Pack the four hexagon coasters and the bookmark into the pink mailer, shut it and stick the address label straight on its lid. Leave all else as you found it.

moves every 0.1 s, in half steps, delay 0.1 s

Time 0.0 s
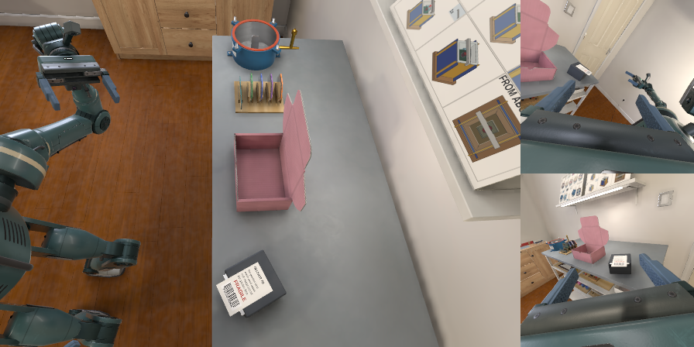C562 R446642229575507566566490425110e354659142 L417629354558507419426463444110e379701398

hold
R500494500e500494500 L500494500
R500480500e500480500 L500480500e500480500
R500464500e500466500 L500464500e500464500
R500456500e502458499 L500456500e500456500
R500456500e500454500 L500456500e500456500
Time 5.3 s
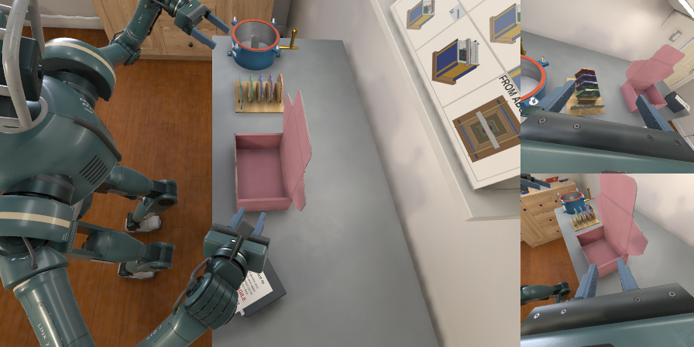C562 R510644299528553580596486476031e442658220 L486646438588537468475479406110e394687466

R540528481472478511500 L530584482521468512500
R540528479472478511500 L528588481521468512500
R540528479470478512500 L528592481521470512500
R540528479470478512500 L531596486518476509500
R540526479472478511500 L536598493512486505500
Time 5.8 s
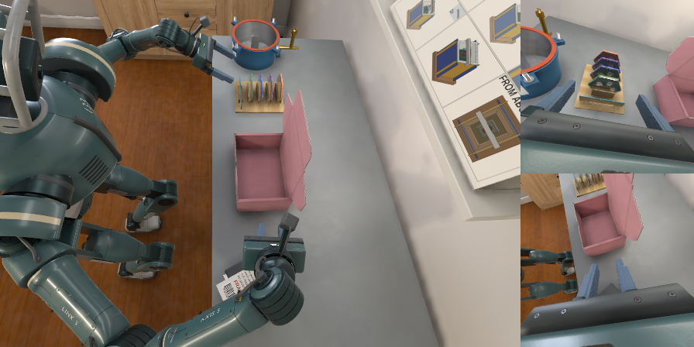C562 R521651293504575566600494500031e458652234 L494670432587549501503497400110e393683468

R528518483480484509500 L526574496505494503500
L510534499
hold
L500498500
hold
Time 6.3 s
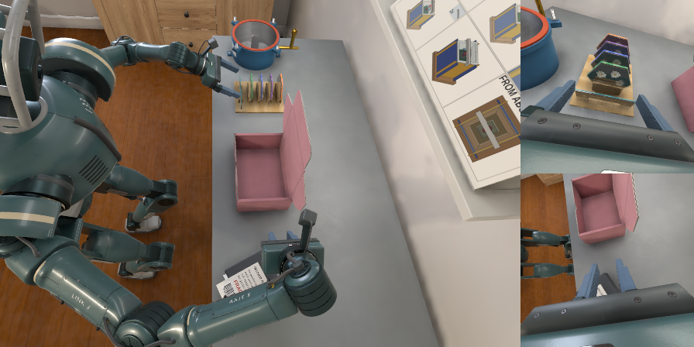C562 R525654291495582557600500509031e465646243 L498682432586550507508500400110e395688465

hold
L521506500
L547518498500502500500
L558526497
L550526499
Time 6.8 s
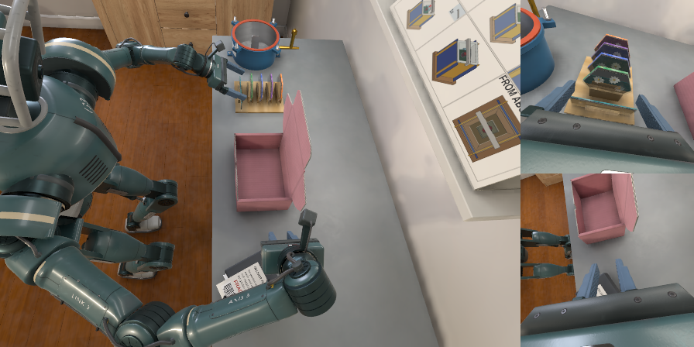C562 R525654291495582557600500509031e465646243 L505685432586550506507500400110e399689464

R500500500 L532518501
L513508500
hold
hold
L500500500500500500497
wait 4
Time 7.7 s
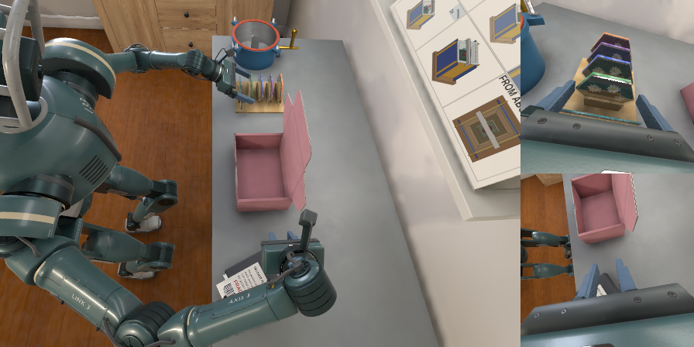C562 R525654291495582557600500509031e465646243 L511688432586550506507500400110e404692461

hold
L500500500500500500497
hold
L500500500500500500497
hold
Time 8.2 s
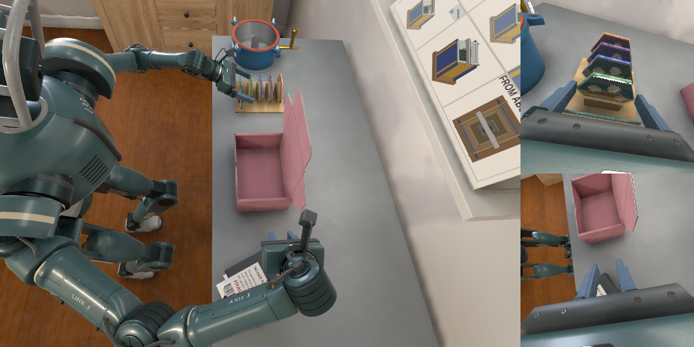C562 R525654291495582557600500509031e465646243 L511688432586550506507500400101e404692461

L500500500500500500497
hold
L500498500500500500497
L500468500
L500424500
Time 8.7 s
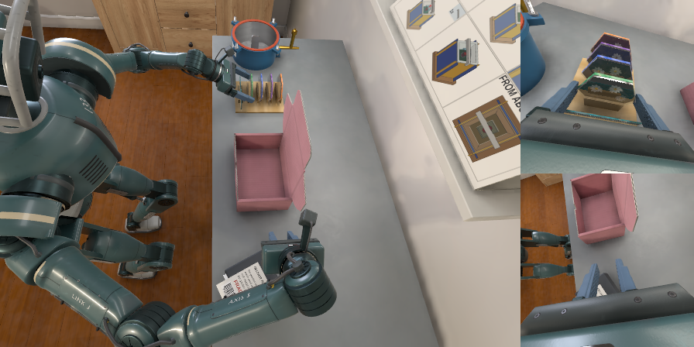C562 R525654291495582557600500509031e465646243 L511687432586550506507500400099e404692461

L498400488499500503500
L499402471500500506500
L499426444498500515500
L496454415497500524500
L495474397498500528500e615456453
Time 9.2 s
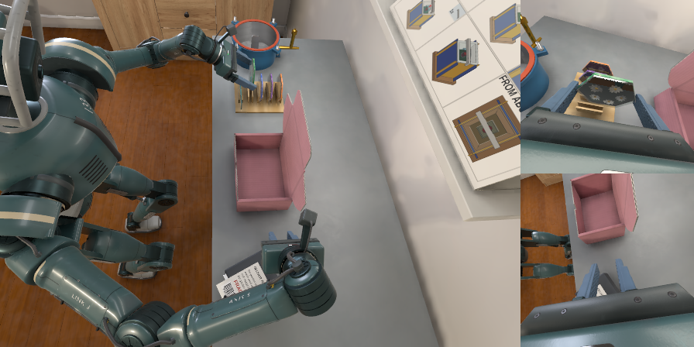C562 R525654291495582557600500509031e465646243 L510665420580559506508499400099e428683457

L495482392498498528500e604436457
L496486394499498530500e593422456
L498490394498500532500e584420448
L504496392498500532500e576424441
L508502391496500533500e566420437
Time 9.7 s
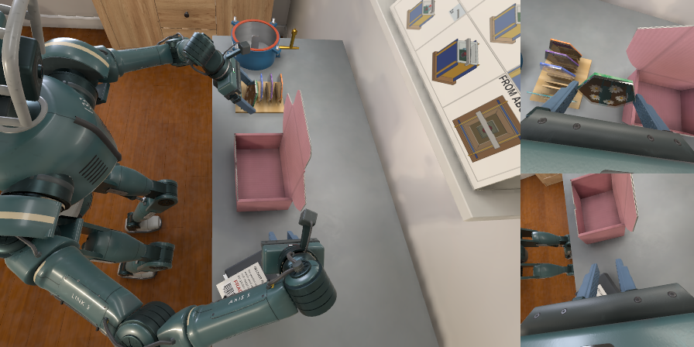C562 R525654291495582557600500509031e465646243 L509662395562578506509500400099e448667447

L508506393496500535500e557422429
L511508394496500535500e549426424
L511510394496500533500
L511514394496500533500
Re498500501 L514526399495500531500e522428422
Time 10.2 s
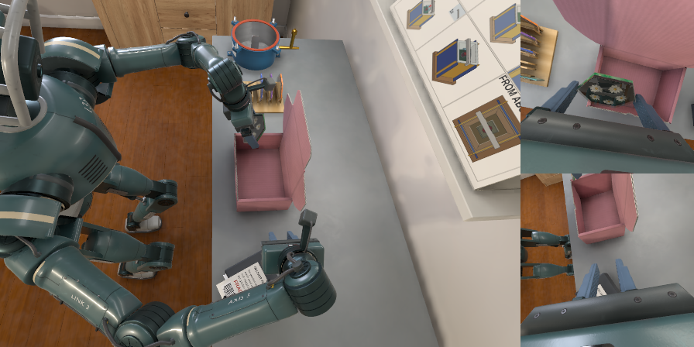C562 R525654291495582557600500509031e465646243 L511665366534594504510501400099e464649426

L519542406496500526500e511422434
L516532443497498516500e505456450
L506518473
hold
L501500502498502501500
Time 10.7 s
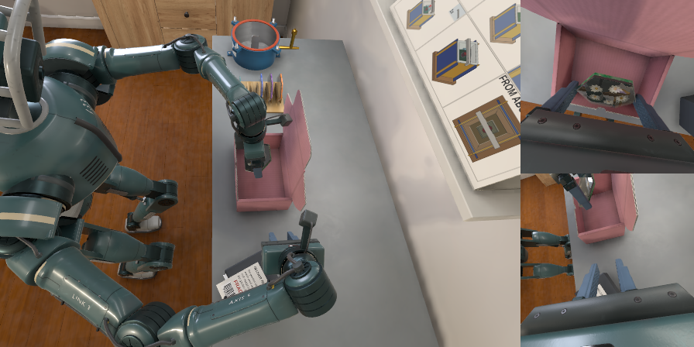C562 R525654291495582557600500509031e465646243 L514672349517598502510501400099e467637409

hold
hold
L497534499
L497568497
L497582497500502500500
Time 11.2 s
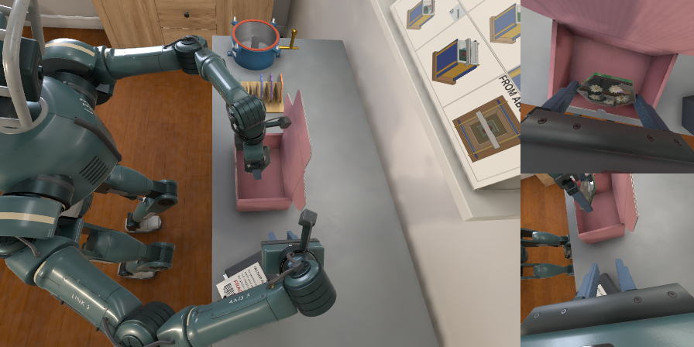C562 R525654291495582557600500509031e465646243 L514679349517599502509500400099e467641411

L496578495
L497564497
L500546500
L504532501
L509526501
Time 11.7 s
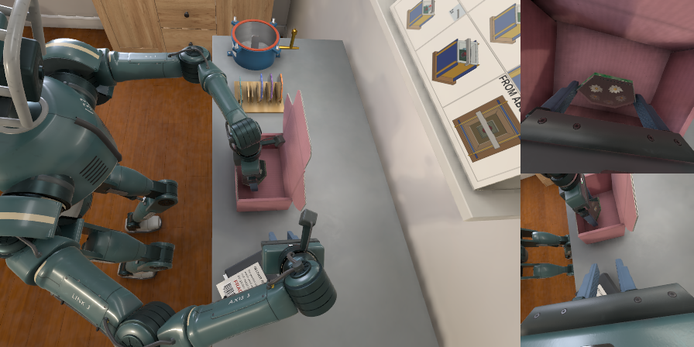C562 R525654291495582557600500509031e465646243 L513694348517599501508500400099e467648412

L513522500
L515522502
L511514501
hold
L500500500
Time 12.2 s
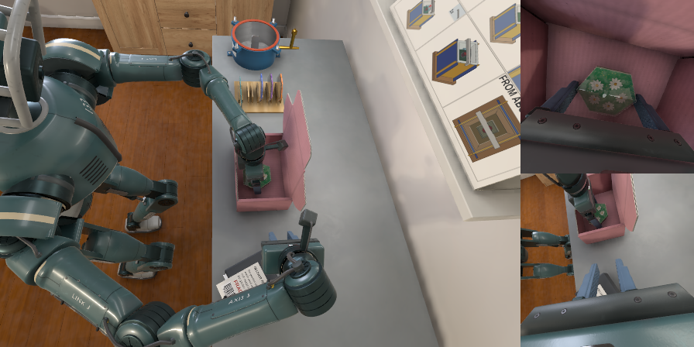C562 R525654291495582557600500509031e465646243 L516699348517599501508500400099e468651411

hold
L500500500499500498511
hold
hold
hold
L500492500
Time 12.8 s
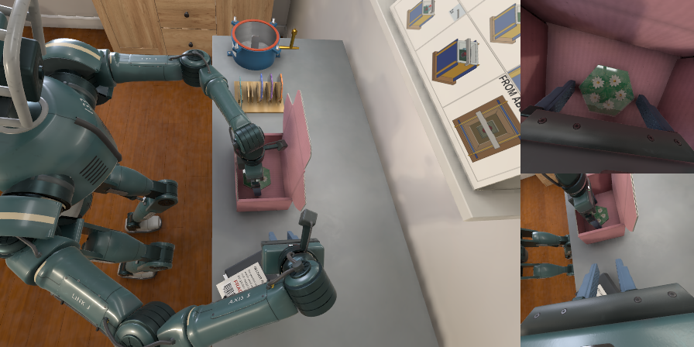C562 R525654291495582557600500509031e465646243 L516699348518598501508500400110e467651411

L496456499
L493418498
L489398499
L489400506
L487416531501500491500
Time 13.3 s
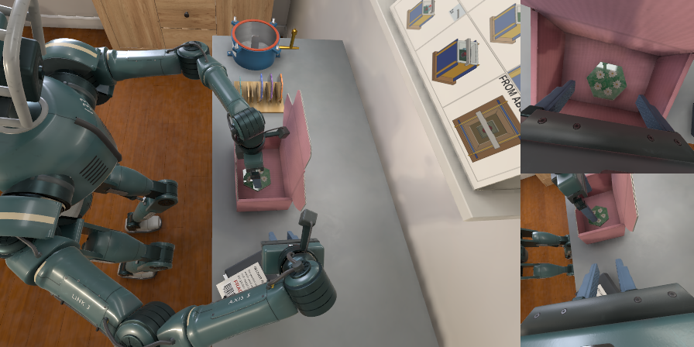C562 R525654291495582557600500509031e465646243 L515681349518598501508500400110e467643411

L486436561502500480500
L485462585504500472500
L484484595502500468500
L485494599502500468500
L484496603504500467500
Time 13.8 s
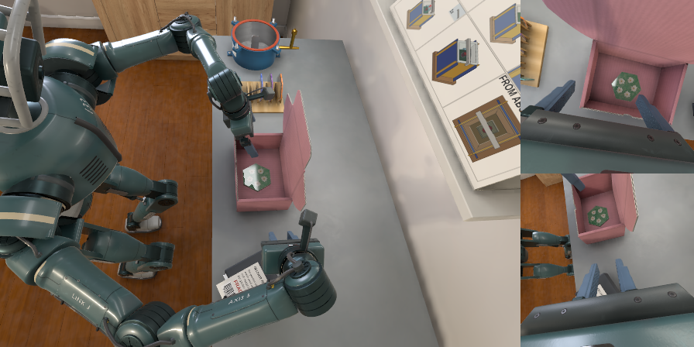C562 R525654291495582557600500509031e465646243 L511669368539592503508499400110e461637429

L486500601505500469500
L488504600503500470500
L489508600503500470500
L490516602504500472500
L494524600504500474500
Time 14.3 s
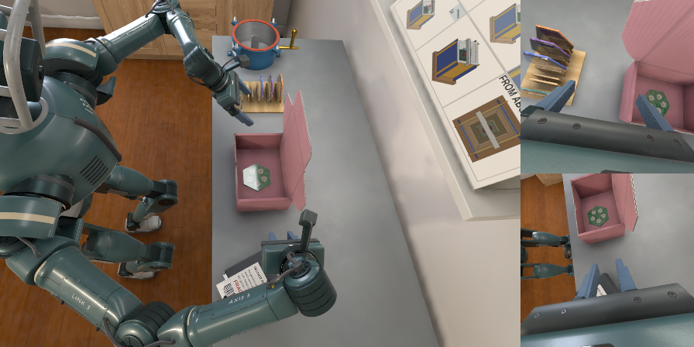C562 R525654291495582557600500509031e465646243 L507670398567574505508500400110e438645460

L498528599502500474500
L497530597502500474500
L497530597502500474500
L497530597502502474500
L497528591503500476500
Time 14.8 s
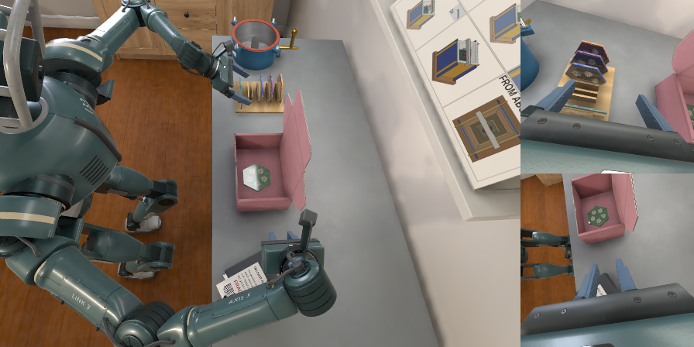C562 R525654291495582557600500509031e465646243 L507677421581558506507500400110e415650472

L497518558502500485500
L500506519
hold
L500500500
L504502501
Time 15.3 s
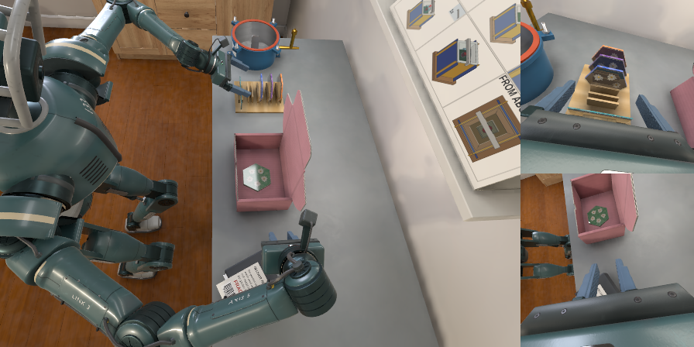C562 R525654291495582557600500509031e465646243 L506680431586550506507500400110e401651475

L520516502
L537530503e534506494
L542532501e534506496
L539526503e532504494
L534522502e529508493
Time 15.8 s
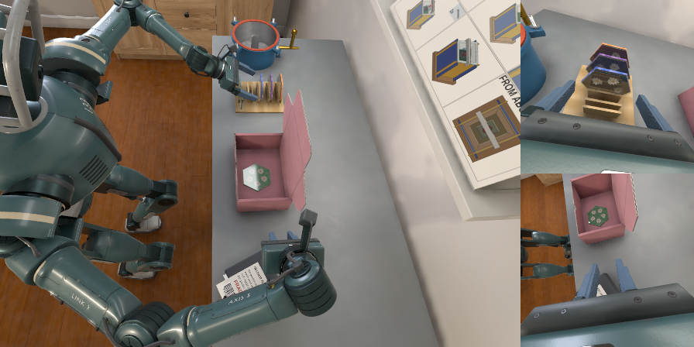C562 R525654291495582557600500509031e465646243 L515687432586550506507500400110e409652474

L530518503
L518512503
L506502500
hold
hold
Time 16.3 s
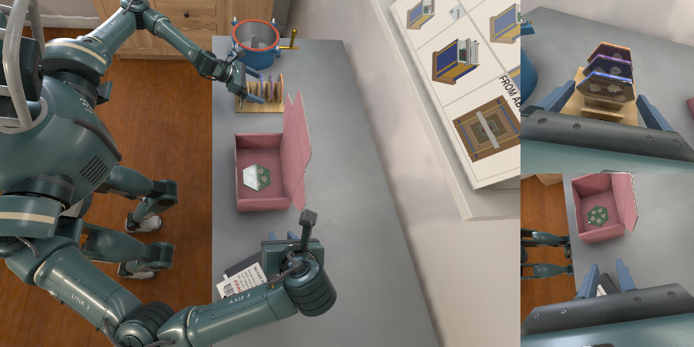C562 R525654291495582557600500509031e465646243 L519689432586550506507500400110e412654473

L500500500500500500497
hold
L500500500500500500497
L500500500500500500497
L500500500500500500497
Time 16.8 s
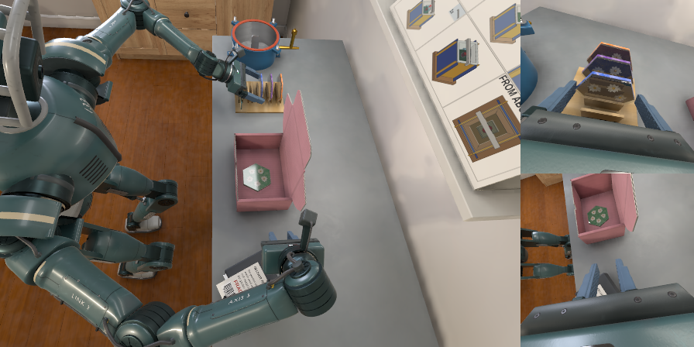C562 R525654291495582557600500509031e465646243 L519689432586550506507500400104e412654473

L500500500500500500497
L500500500500500500497
L500500500500500500497
hold
L500500500500500500497
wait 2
L500492500
L500454500
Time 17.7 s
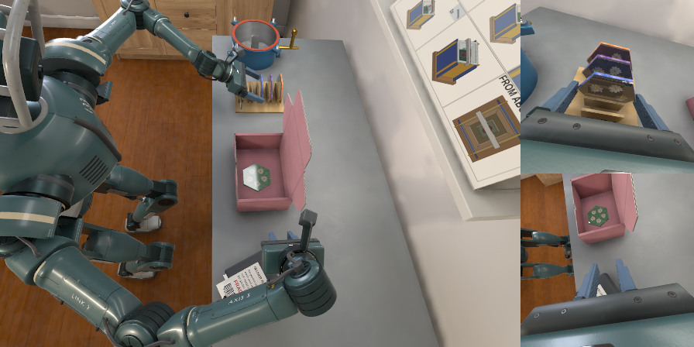C562 R525654291495582557600500509031e465646243 L519689432586550506507500400099e412654473

L499412498
L495398483499500504500
L489408464499500509500
L483434434499500517500
L477460409499498523500e571470473
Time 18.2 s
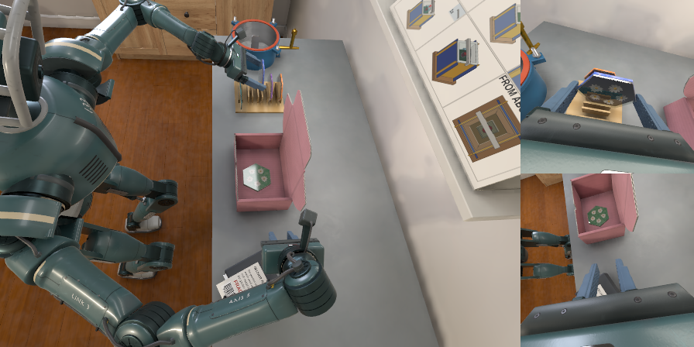C562 R525654291495582557600500509031e465646243 L518669429585553506507500400099e414649473

L473476395498498528500
L475482393496500528500
L480488391497500530500
L487494391498500532500
L494500389498500532500
